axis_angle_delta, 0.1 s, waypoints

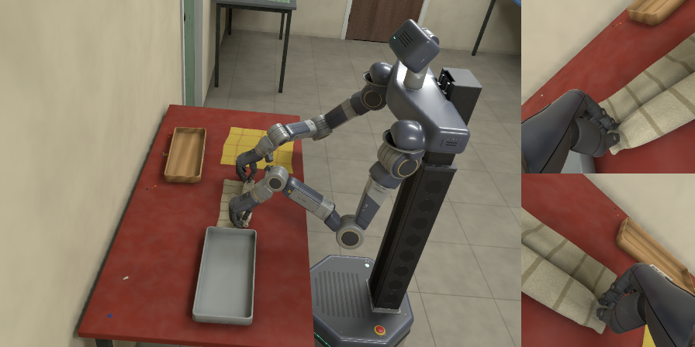R 546 -69 21, -2 0 -100, 100 -1 -2, 0, tips 16 33 124, 22 46 124, 5 46 125, -12 47 121, -28 49 110. L 549 167 22, -1 0 -100, -100 1 1, 0, tips 17 -35 125, 24 -49 125, 3 -46 124, -13 -47 122, -27 -49 110. Base. Camera 520 1377 1135, -2 -80 -60, -100 -4 8

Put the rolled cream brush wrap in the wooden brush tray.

right position: 0.0 0.0 3.9; rotation: -0.15 -0.86 -0.48 0.8; thumb: 0.2 2.5 -1.0; index: -0.3 -1.2 -0.5; middle: 0.0 -0.5 -0.3; ring: 0.0 0.0 0.0; little: 0.0 0.1 0.0
left position: -0.1 0.0 4.0; rotation: 0.15 -0.46 -0.87 0.7; thumb: 0.1 -2.9 -1.2; index: -0.5 1.5 -0.7; middle: 0.1 0.5 -0.3; ring: 0.0 0.0 0.0; little: 0.0 0.0 0.0
base: 0.0 0.0 0.0
